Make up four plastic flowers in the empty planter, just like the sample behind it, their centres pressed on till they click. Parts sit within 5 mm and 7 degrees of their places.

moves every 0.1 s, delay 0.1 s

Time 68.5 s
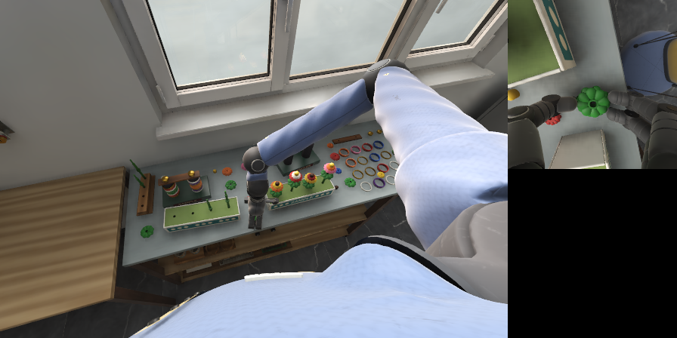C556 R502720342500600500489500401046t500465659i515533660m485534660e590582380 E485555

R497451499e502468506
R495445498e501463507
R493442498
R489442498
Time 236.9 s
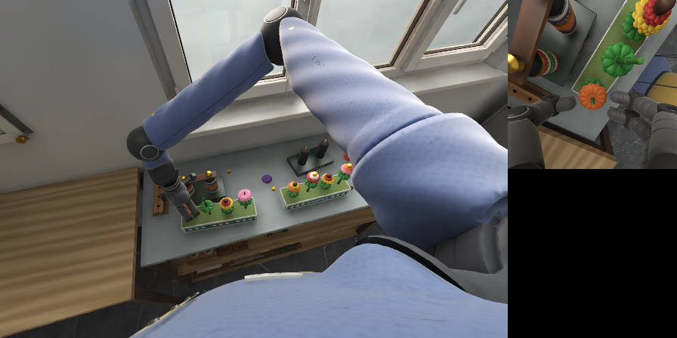C556 R433686336500600500563500422050t500463661i515536662m485536662e518555385 E485555

R505462500
R514467502e517473504
R528472506
R541477509
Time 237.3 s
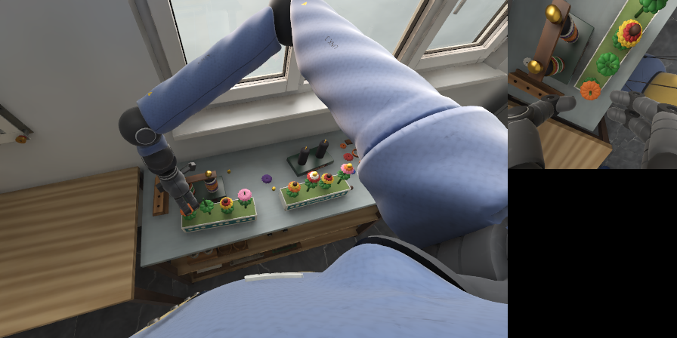C556 R440671338500600500563500422050t500463661i515536662m485536662e526543387 E485555

R549484511500498500500
R554490512500497499500
R555493512500497499500e558492504
R554496511500497499500e560493502
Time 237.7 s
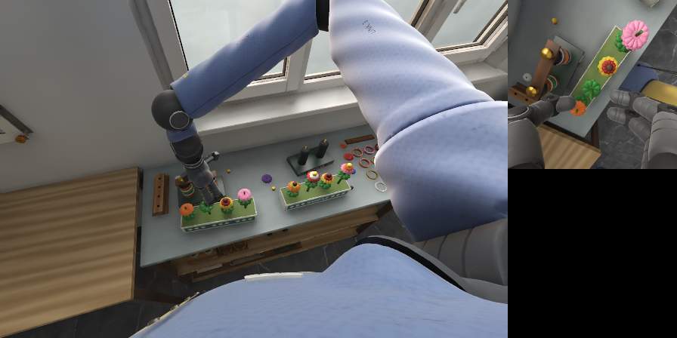C556 R461667342499600500566501425050t500463661i515536662m485536662e548538389 E485555

R554498512500497499500e563494500
R553499512500497499500e563496497
R554499512500498499500e563498493
R555500511500498499500e565499490
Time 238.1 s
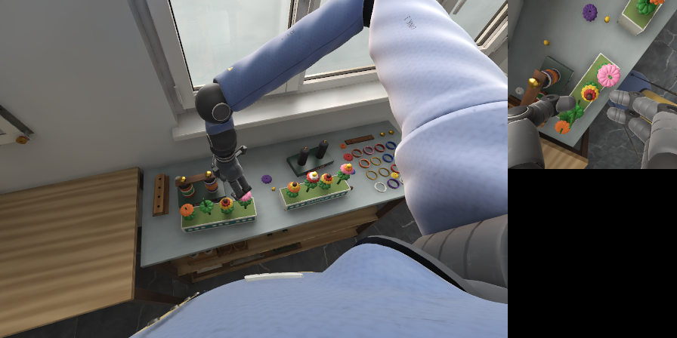C556 R484667348500600500569500427050t500463661i515536662m485536662e573536387 E485555

R555499512500498499500e568498487
R555499512500498499500e568499483
R554499511500498499500e568500479
R554499512500498499500e568500475
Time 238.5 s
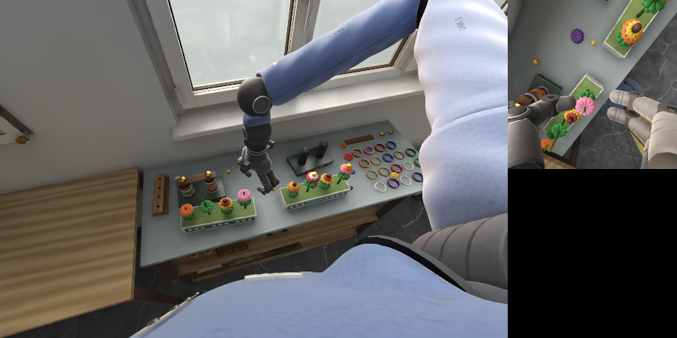C556 R507666353500600500571500429050t500463661i515536662m485536662e601535380 E485555

R553498513500498500500e567498471
R554499512500498499500e564500469
R555499512501498499500e562501465
R555499512501498499500e562502461
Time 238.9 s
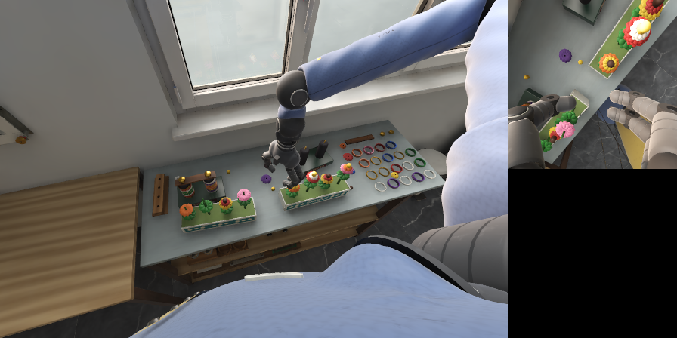C556 R527667357500600500573500431050t500463661i515536662m485536662e620536371 E485555

R555499511500498499500e562505457
R554498512500498499500e556505456
R554499512501498499500e553505454
R553498512501498499500e549505453
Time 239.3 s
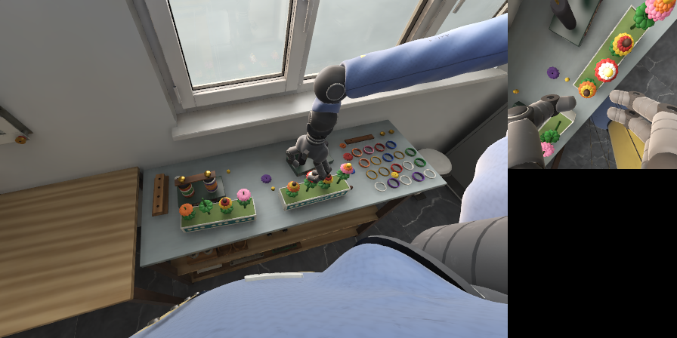C556 R553667363500600500575500434050t500463661i515536662m485536662e650537349 E485555

R555499512500498499500e548508450
R555500512500498499500e542511451
R555500512501497499500e538511451
R553500512e532512454
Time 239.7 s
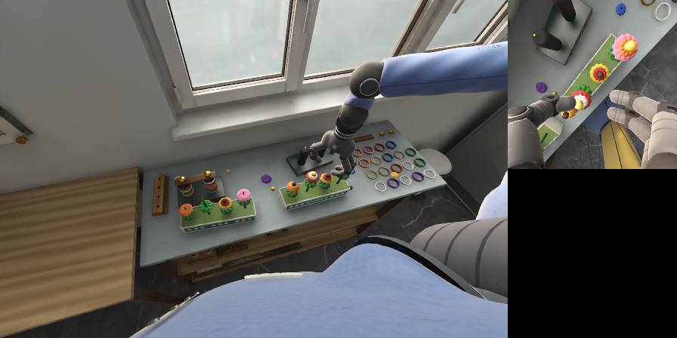C556 R576667368500600500578500437050t500463661i515536662m485536662e667540328 E485555

R554501512500498499500e530511455
R554502512500497499500
R554503512501497499500
R554504512501497499500
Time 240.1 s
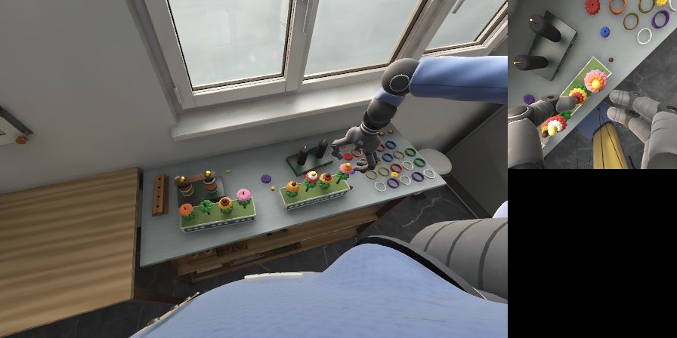C556 R599669373499600500580500440050t500463661i515536662m485536662e678546310 E485555

R555505512501497499500
R553506512501496499500
R553507512501496499500
R553509512500496499500
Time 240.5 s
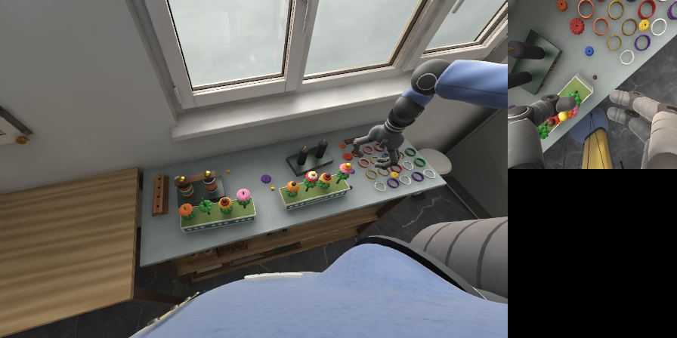C556 R622672379499600500583501445050t500463661i515536662m485536662e683550297 E485555

R552511512500496499500
R551513512501497499500
R552515511
R551517511
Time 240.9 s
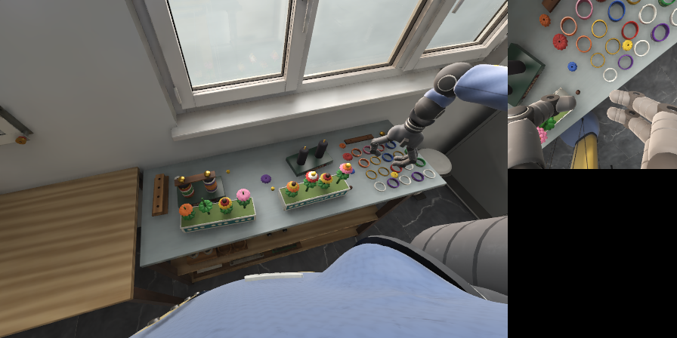C556 R644678384499600499586500448050t500463661i515536662m485536662e685552291 E485555

R550520511
R547525511
R544530510
R539535509
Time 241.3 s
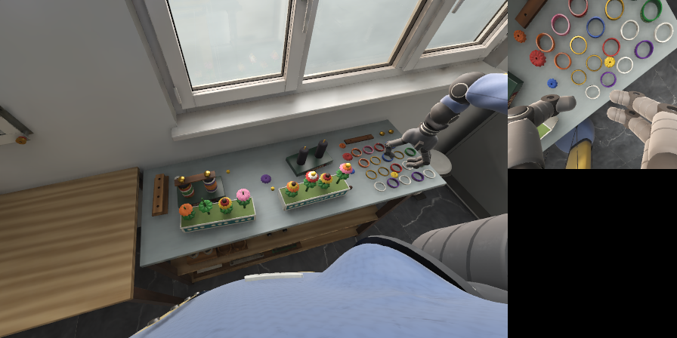C556 R665689388499600499585500448050t500463661i515536662m485536662e684553293 E485555

R534541508
R525544505
R517547504
R509542502
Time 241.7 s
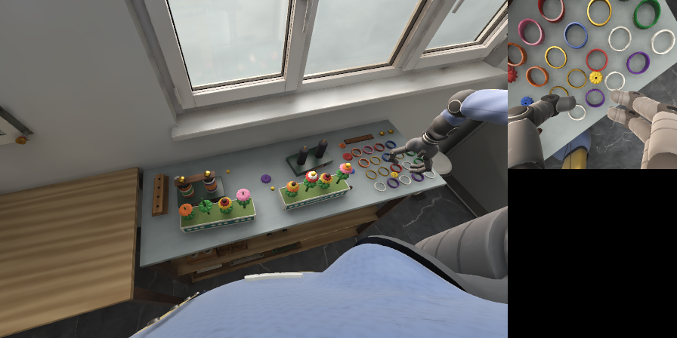C556 R677708390499600499585500448050t500463661i515536662m485536662e680555303 E485555

R503532500e487502529
R499519499e490501521
R498506500
hold
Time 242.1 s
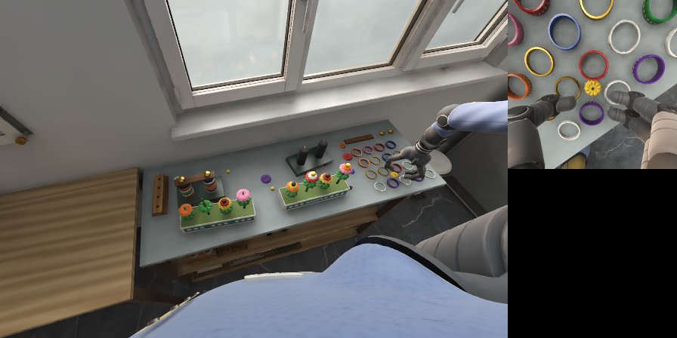C556 R678718390500600500585500448050t500463661i515536662m485536662e677555309 E485555

hold
hold
hold
hold
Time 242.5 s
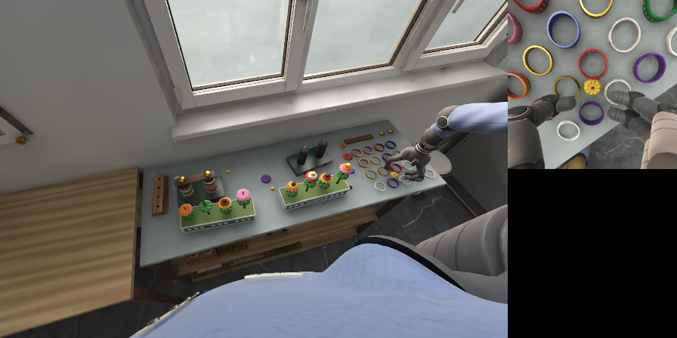C556 R678718391500600500585500448050t500463661i515536662m485536662e677555310 E485555

R499497500
hold
hold
hold
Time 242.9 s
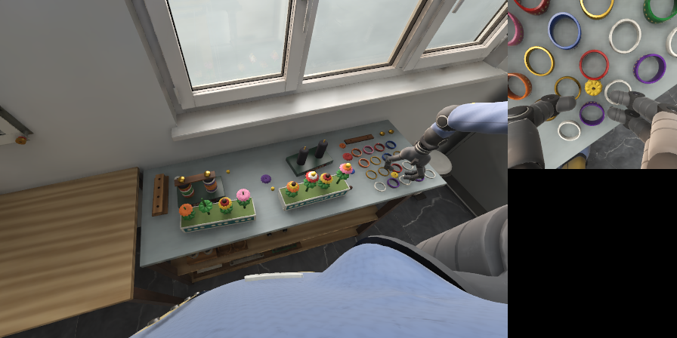C556 R678717391500600500585500448050t500463661i515536662m485536662e677555310 E485555

hold
hold
hold
hold
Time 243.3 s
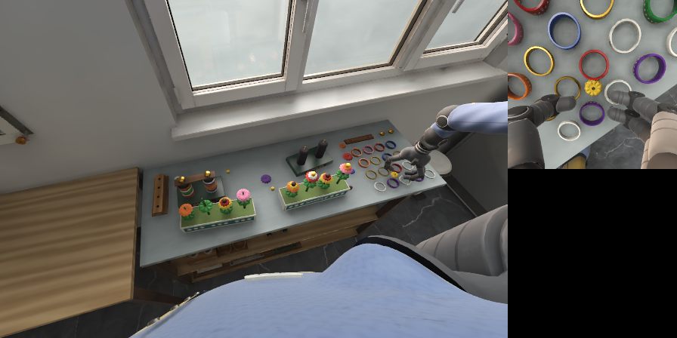C556 R678717391500600500585500448050t500463661i515536662m485536662e677555310 E485555

hold
R500497498
hold
hold
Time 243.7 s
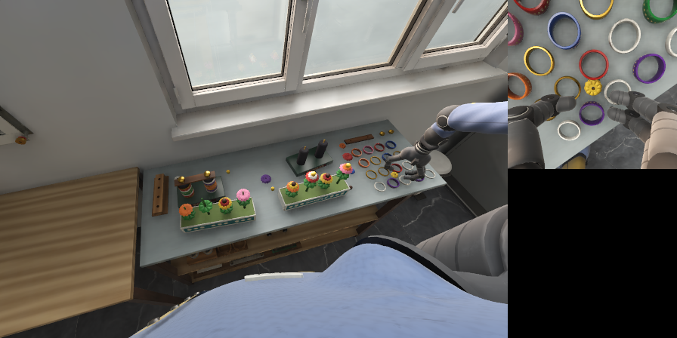C556 R678717391500600500585500448050t500463661i515536662m485536662e677555309 E485555

hold
R500502501500503500500t500505498i500495498m500495498
R502506503500506500500
R502508504500507500500e493511514
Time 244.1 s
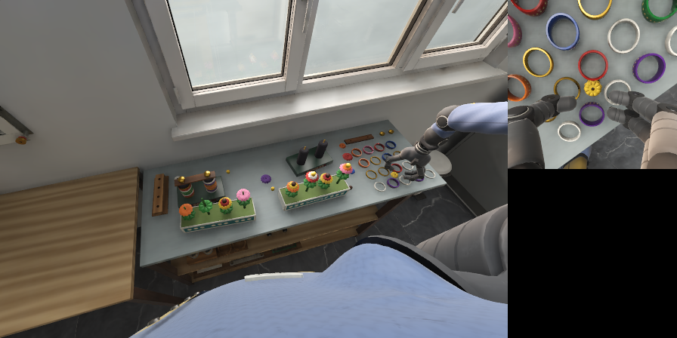C556 R679719392500600500583500444044t500466659i515533661m485532661e677556311 E485555

R502509504500507500500i500497499m500497499
R502509502500505500500t500502500
R501507501500503500500
R500506500t500501500e495510506
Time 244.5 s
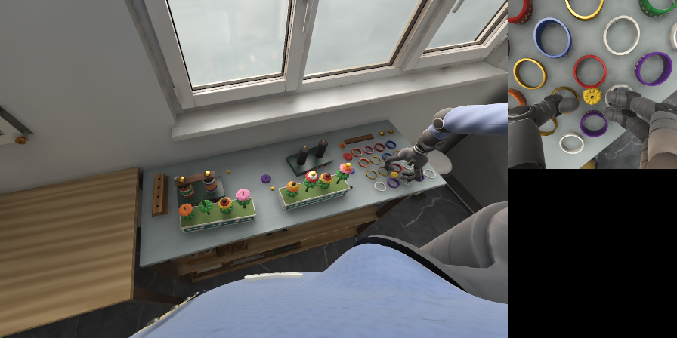C556 R680723393500600500579500439039t500468659i515530660m485530660e675558313 E485555

R499504500
R500504498
R499503500501500500500
R499502499
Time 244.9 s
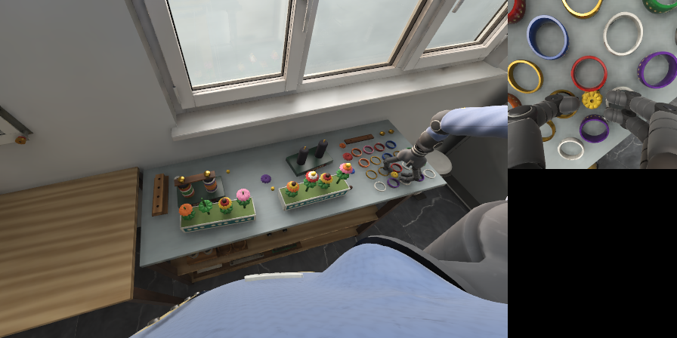C556 R680725393500600500579500438038t500469659i515530659m485529660e674561315 E485555

hold
Ri500500501m500500501
hold
hold
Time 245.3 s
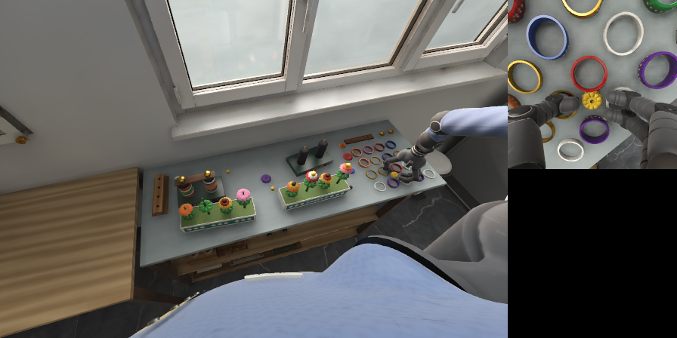C556 R680725394500600500579500438037t500469658i515529659m485529659e675561315 E485555

R499500499t500504500i500496501m500496501
R499499499t500505500
Ri500495500m500496500
Rt500503500i500495500m500495500
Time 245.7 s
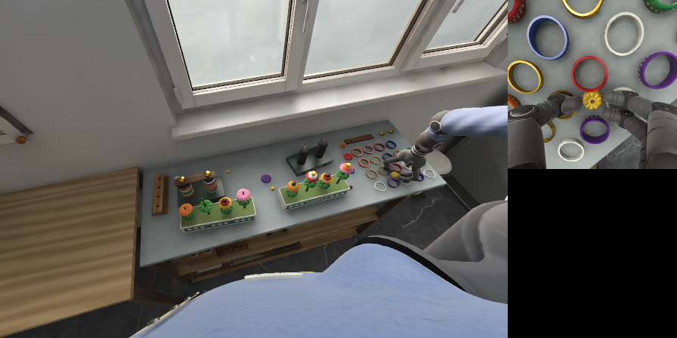C556 R680725394500600500579500438030t500473658i515526660m485525660e674561315 E485555

Rt500502500i500495500m500495500
Rt500502500i500495500
Rt500503500i500495500m500495500
Rt500499500i500499500m500499500
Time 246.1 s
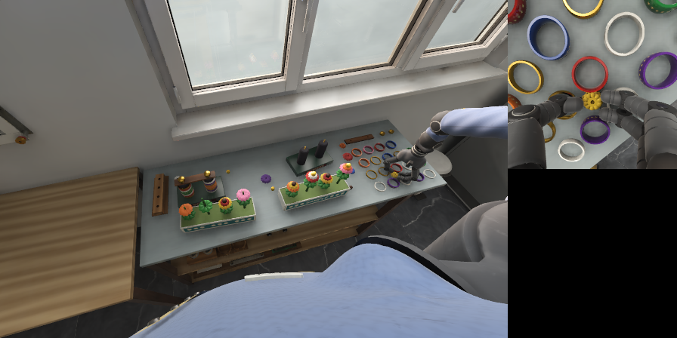C556 R680725394500600500579500438024t500475659i515521660m485521660e675561314 E485555

Rt500501499i500499499m500499499
hold
Rt500503499i500498499m500498499
Ri500497499
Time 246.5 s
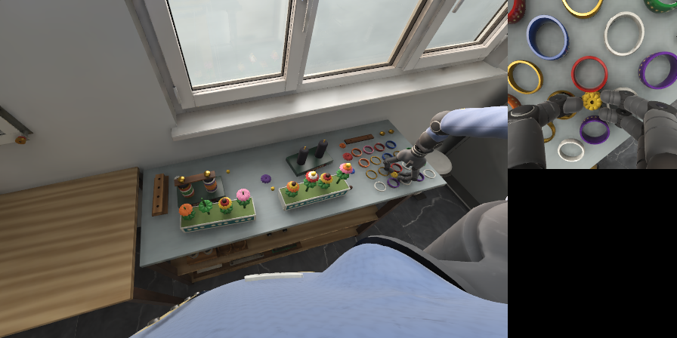C556 R680725393500600500579500438024t500475658i515521660m485521660e674561314 E485555

hold
R499498498
R499497498
R499495498
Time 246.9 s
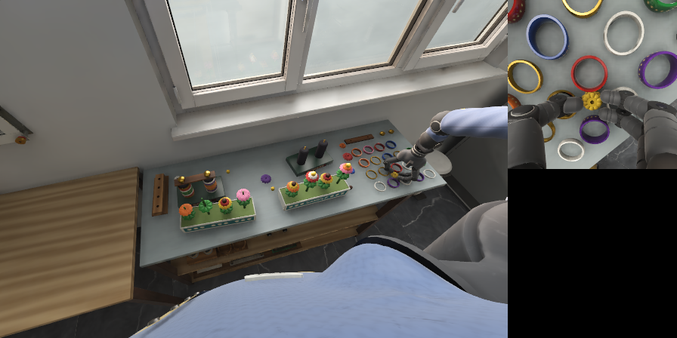C556 R680725393500600500579500438024t500475658i515521660m485521660e675560314 E485555

R498493498
R498491498
R499489498
R500487499
